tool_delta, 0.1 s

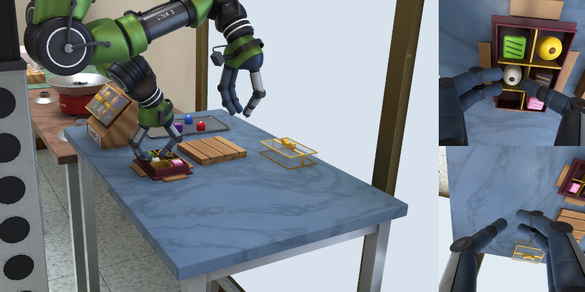R 54 288 1048, 0 100 0, -75 0 66, 12, tips 0 -15 145, 12 14 147, -12 14 147. L -150 462 1187, -4 100 -2, 88 5 47, 22, tips 0 20 129, 12 -19 131, -12 -19 131. Base. Camera 490, 1 34 94, 100 -2 0

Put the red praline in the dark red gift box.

R500500500500500500499t500500500i500500500m500500500 L501500495500500500501t500500500i500500500m500500500 B500500500
